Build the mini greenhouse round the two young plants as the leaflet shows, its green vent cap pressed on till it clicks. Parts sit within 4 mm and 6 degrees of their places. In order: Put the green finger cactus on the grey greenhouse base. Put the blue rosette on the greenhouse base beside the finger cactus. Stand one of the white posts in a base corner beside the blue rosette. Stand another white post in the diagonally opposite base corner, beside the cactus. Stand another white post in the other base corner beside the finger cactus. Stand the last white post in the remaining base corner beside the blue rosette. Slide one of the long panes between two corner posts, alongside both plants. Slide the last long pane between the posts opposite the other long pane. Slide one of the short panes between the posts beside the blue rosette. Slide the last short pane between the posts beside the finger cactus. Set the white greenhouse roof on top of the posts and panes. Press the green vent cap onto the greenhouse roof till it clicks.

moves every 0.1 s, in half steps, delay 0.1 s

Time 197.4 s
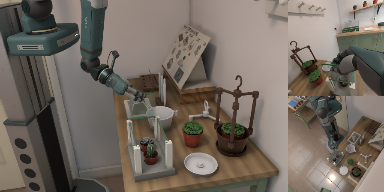C526 R492603465579560513517499402000t515541624i523554625m507555625e456487478

R500508500
R500508500
R500508500
R498512500
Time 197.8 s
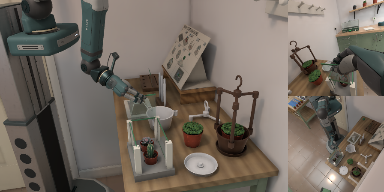C526 R493604465579559513517499402000t515541624i523554625m507555625e457489477

R498516500
R500512500
hold
hold
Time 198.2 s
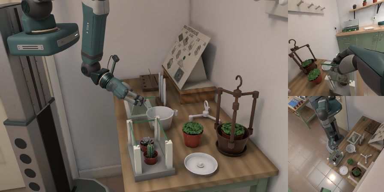C526 R492607465579559513517499402000t515541624i523554625m507555625e458492477

hold
R498516500t499512496i499494498
R498534500500502498500
R498546500
R500548500500502498500
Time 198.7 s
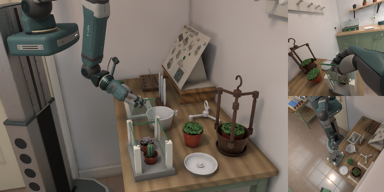C526 R492610465580559513517499401000t515541625i524554625m507555625e459496476

R500556500
R498564500
R498564500
R498558500
